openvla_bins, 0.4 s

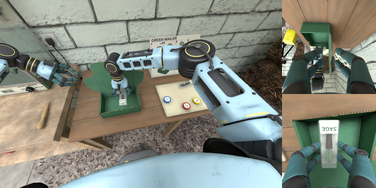R -114 -3 584, 1 59 81, -99 10 -6, 38, tips 19 -27 131, 19 28 131, -19 28 131, -19 -27 131. L -359 -83 503, 69 28 67, -23 -79 57, 30, tips 18 23 131, 19 -23 131, -19 -23 131, -19 23 131. Base. Head -12 54. Camera 592, 0 -58 -81

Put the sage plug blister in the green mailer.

87 147 148 128 118 116 54 128 128 128 128 128 128 128 128 128 128 128 128 128 128 128 128 128 128 68 128 128 128 128 128 128 128 128 128 128 128 128 128 128 128 128 128
